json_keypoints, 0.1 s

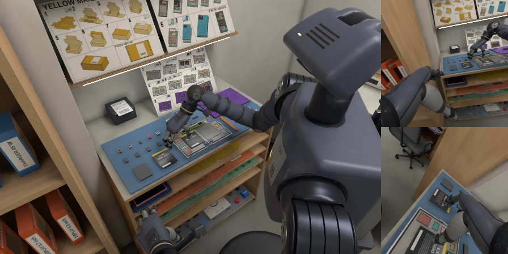R 471 -268 60, 0 0 -100, 66 75 0, 86, tips 15 -4 124, 24 98 125, 6 98 125, -9 39 64, -22 39 57. L 391 145 145, -4 -56 -83, -84 46 -27, 96, tips 15 12 123, 21 -106 124, 4 -106 125, -13 -107 122, -28 -104 102. Camera 219 468 817, 20 -73 -66, -97 -23 -4
{"right": {"points": [471.8, -268.2, 180.2, 436.3, -307.7, 60.2, 506.6, -227.9, 60.3], "thumb": [14.9, -3.8, 124.2], "index": [23.5, 97.6, 125.2], "middle": [6.1, 97.6, 124.9], "ring": [-9.4, 39.1, 63.6], "little": [-21.5, 38.9, 57.3]}, "left": {"points": [395.5, 211.6, 244.4, 342.4, 171.7, 128.8, 440.2, 118.0, 160.7], "thumb": [15.0, 12.0, 123.1], "index": [21.1, -105.7, 124.2], "middle": [4.0, -106.2, 125.3], "ring": [-12.6, -106.9, 121.5], "little": [-28.2, -104.4, 102.2]}}

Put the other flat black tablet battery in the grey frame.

{"right": {"points": [493.0, -236.5, 178.1, 458.1, -275.5, 57.7, 529.3, -196.1, 58.5], "thumb": [15.0, -3.7, 124.2], "index": [23.4, 97.7, 125.2], "middle": [6.0, 97.4, 124.9], "ring": [-9.4, 39.1, 65.6], "little": [-20.5, 38.5, 58.9]}, "left": {"points": [395.5, 211.4, 244.3, 342.3, 171.3, 128.8, 440.2, 117.8, 160.6]}}
